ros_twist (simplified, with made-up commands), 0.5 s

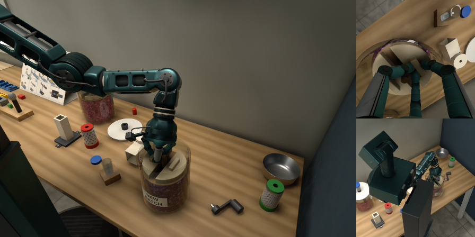R -38 -487 175, 12 16 -98, 99 -7 11, 12, tips 0 -12 149, 18 11 153, -9 5 149. Base. Camera -533 -532 671, 81 -3 -58, -4 -100 0

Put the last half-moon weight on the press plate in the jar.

twist: {linear: {x: 0.000, y: 0.000, z: 0.003}, angular: {x: 0.00, y: 0.00, z: 0.00}}
gripper: {position: 0.035}
thumb: {thumb_x: 0.000, thumb_y: -0.025, thumb_z: 0.006}
index: {index_x: 0.015, index_y: 0.008, index_z: 0.006}
middle: {middle_x: -0.017, middle_y: 0.010, middle_z: 0.005}
cmd_vel: {linear: {x: 0.000, y: 0.000}, angular: {z: 0.000}}
